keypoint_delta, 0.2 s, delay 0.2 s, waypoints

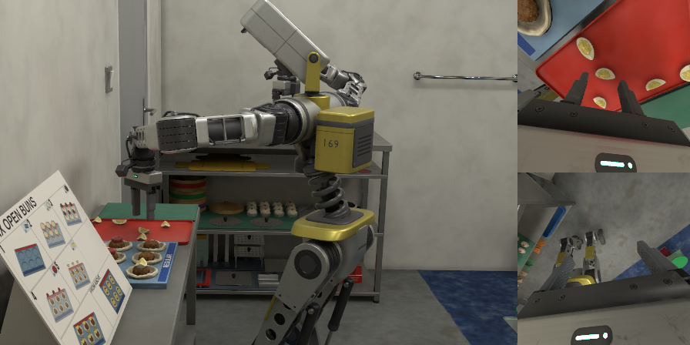R 98 294 2269, 0 100 0, 52 0 85, 110. L -300 505 1770, 0 100 -1, -72 0 69, 52. Camera 1429, 1 21 98, 100 -3 0

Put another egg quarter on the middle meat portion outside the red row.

R500500499501501500501500500 L499500505499499501500500502
